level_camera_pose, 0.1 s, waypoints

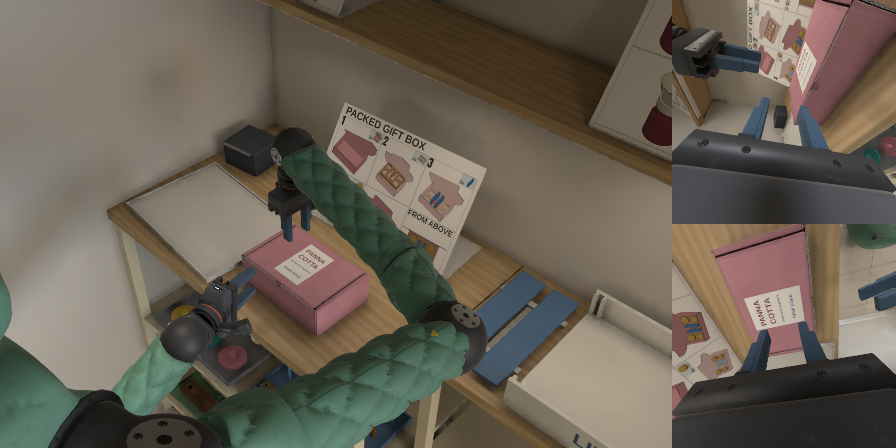R -81 1030 1192, 0 100 0, -71 0 -70, 40. L -177 1083 1087, 49 12 86, -9 99 -9, 41. Base. Camera 1225, 0 65 76, 100 0 0
R480758548500600500429500430040 L456771522549512586491599491041 B500500500

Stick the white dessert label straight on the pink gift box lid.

R480756548500600500429500429040 L456771522550512586491599491041
